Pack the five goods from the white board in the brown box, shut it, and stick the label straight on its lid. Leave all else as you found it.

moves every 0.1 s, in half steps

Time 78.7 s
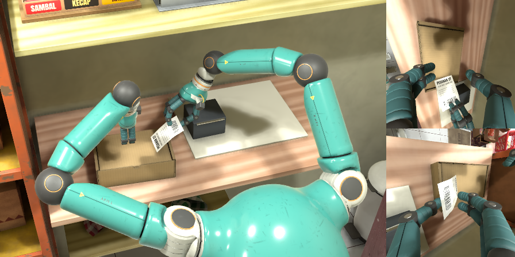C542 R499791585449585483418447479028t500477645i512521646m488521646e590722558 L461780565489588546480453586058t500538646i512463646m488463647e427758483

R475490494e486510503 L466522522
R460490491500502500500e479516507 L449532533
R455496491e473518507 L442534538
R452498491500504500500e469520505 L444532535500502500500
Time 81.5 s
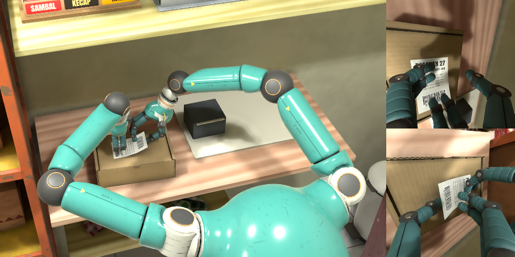C542 R472804579448585487416447488027t500477645i512521646m488521646e570738561 L452803581490588546480453586058t500538646i512463646m488463647e426766489

R503516500 L506516500
L503516500
L500514500
L500516500m500499500
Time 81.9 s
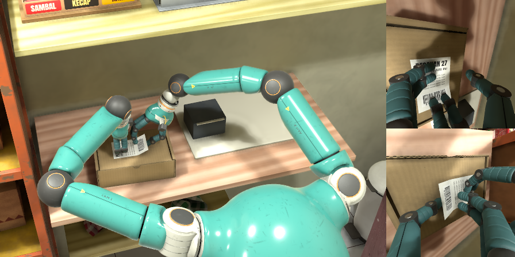C542 R472806579448585487416447488027t500478645i512521646m488521646e570738561 L453805581490588546480453586057t500538646i512463646m488465646e425767489

Rt500499500 Li500499501
Rt500499500 L500514503m500497501
Rt500499501 Lm500495502
Li500497502
